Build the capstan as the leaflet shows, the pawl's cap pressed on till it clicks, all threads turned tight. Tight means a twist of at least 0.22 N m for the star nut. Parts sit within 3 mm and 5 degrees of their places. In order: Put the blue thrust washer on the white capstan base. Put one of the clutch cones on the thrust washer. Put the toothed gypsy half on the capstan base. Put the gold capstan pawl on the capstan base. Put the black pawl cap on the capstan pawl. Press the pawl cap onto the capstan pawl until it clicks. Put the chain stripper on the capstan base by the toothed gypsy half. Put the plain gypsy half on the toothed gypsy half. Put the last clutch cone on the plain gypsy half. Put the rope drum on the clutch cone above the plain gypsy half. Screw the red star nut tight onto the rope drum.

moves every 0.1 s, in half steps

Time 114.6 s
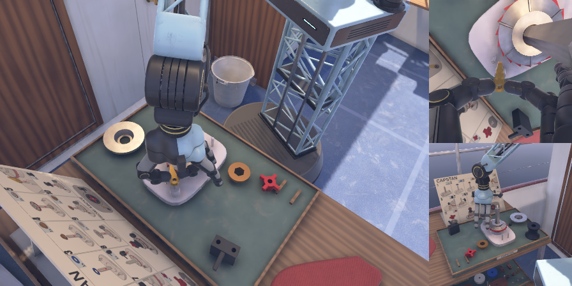C552 R483647342495600499596505527012t500480658i530598675m500515661r470596676e503504430

R499512502
R499506502
hold
hold
hold
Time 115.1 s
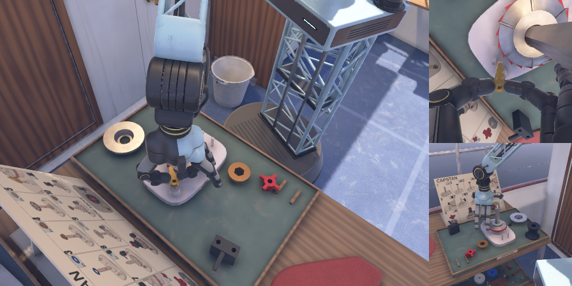C552 R483648342495600498596505527012t500480658i530598675m500515661r470596676e503504430

R500502500502498501500
R500502500503496502500
R501504498
R500504500
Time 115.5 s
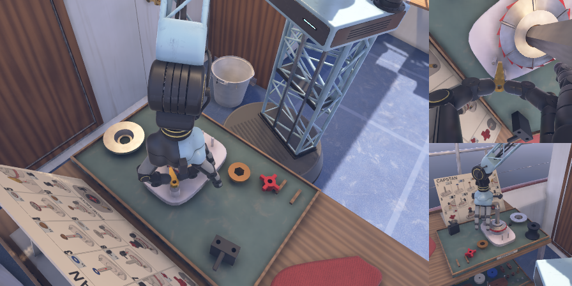C552 R483648342494600499596506529012t500480658i530598675m500515660r470596676e503504429

R501504503
R501506503
hold
R500508500500498500500
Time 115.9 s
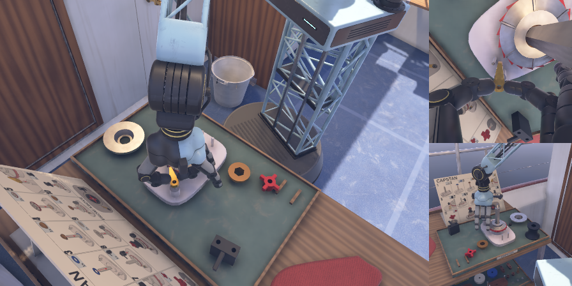C552 R483648342494600499596506529012t500479658i530598675m500515660r470596676e503505428

R500510500
R499512502500500500500
hold
hold
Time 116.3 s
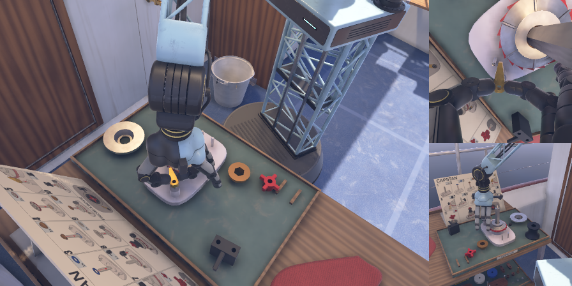C552 R483649342494600499596506529013t500479658i530598675m500515659r470596676e503505428

Ri500498500m500490497
hold
R502508501
R502502501i500499500
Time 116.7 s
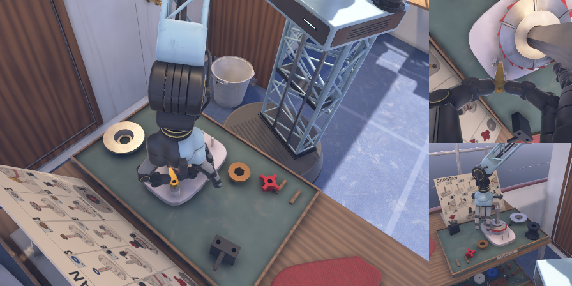C552 R483649342494600499596506529012t500480658i530595676m500515660r470596676e503505428

R502494501
R500488500
R500482500
R500480500
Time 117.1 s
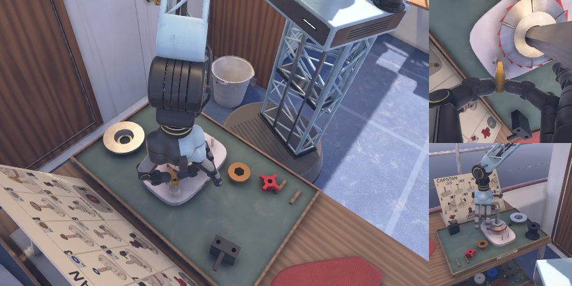C552 R483646342494600499595506529012t500480658i530594676m500516661r470596676e504504429

R499480502
hold
R500494500
hold
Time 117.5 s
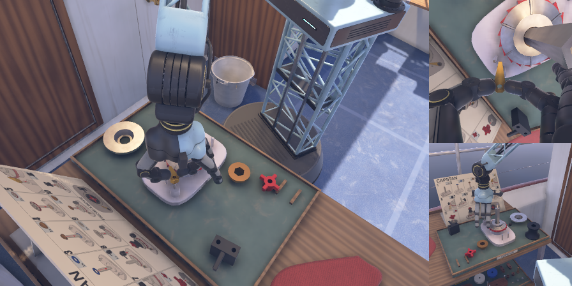C552 R483644342494600499596506529012t500480658i530594676m500516661r470596676e504502430

hold
R500502500507502497500
R498506499513504495500t500506497m500489494
R499512497
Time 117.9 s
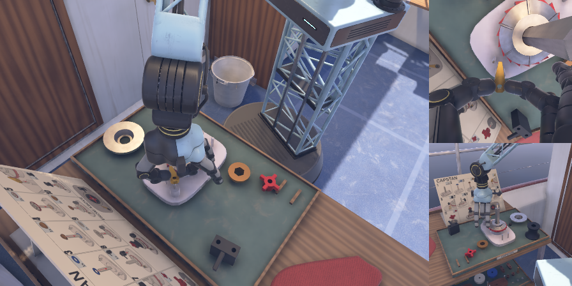C552 R483645342497600505596502528012t500480658i530594676m500515661r470596676e503505429

R500516500
R501512503
R502510501
hold
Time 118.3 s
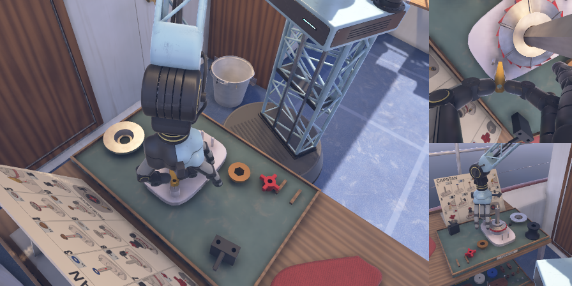C552 R483648342497600505596502528012t500480658i530594676m500515661r470596676e503507427

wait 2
R500500500
hold
R498500499503502499500
R498502499504502498500
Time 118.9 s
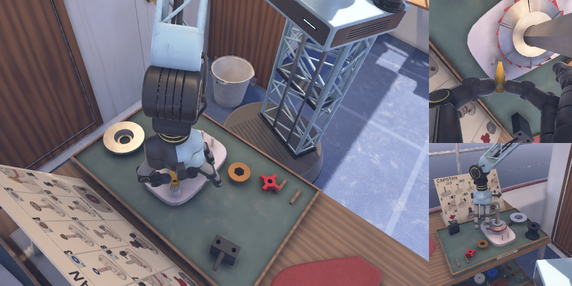C552 R483648342497600506596502527012t500480658i530594676m500515661r470596676e503507427

hold
R500504500
R500506500
R500506500
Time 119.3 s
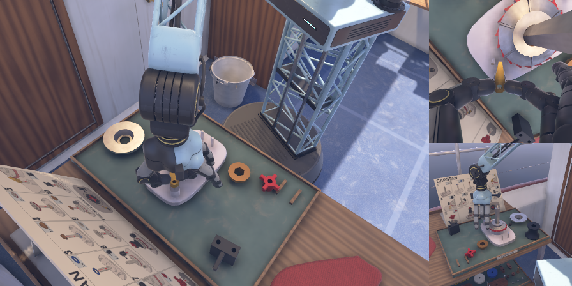C552 R483648341498600507596501527012t500480658i530594676m500515661r470596676e502508426

R500508500
R499510502
R499512502
R499512502
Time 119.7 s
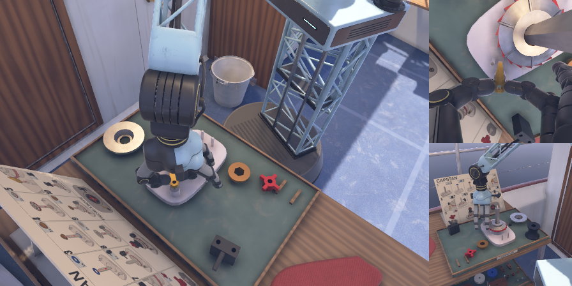C552 R483649341497600507596501527012t500480658i530594676m500515660r470596676e502509426

R501512503
hold
hold
R499504502
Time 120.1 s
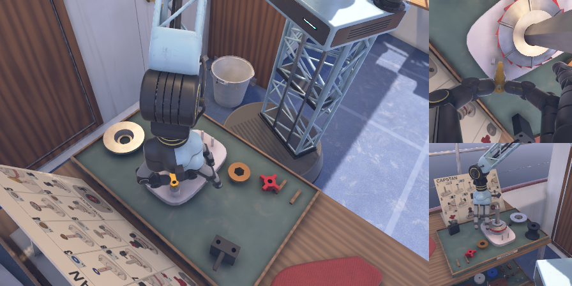C552 R483649341497600507596501527012t500479658i530594676m500515660r470596676e502509426

R499496502
R499490502
R502482501
R502478501
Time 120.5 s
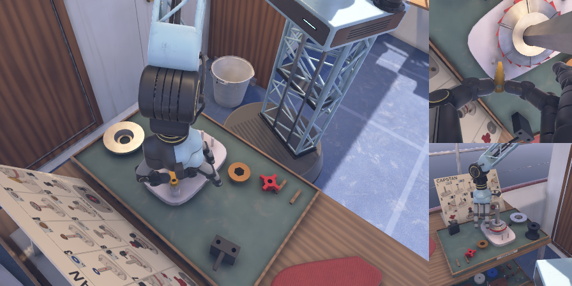C552 R483646341498600507596501527012t500479658i530594676m500515661r470596676e502508427

R500480500
hold
hold
hold
hold
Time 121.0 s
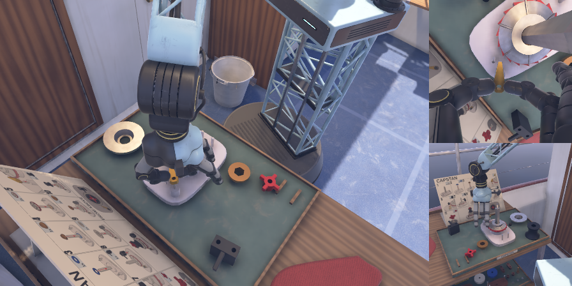C552 R483645341498600507596500527012t500479658i530594676m500515661r470596676e503506427

R501502503505500503500
R499504504509500504500
R501508503
R499512502
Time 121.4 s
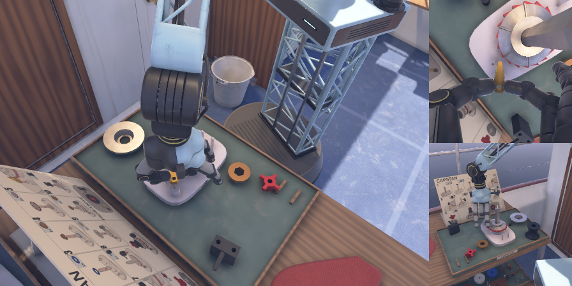C552 R483646342496599511596501527012t500479658i530594676m500515661r470596676e504507425

R498512503
R500510500
R500506500
hold
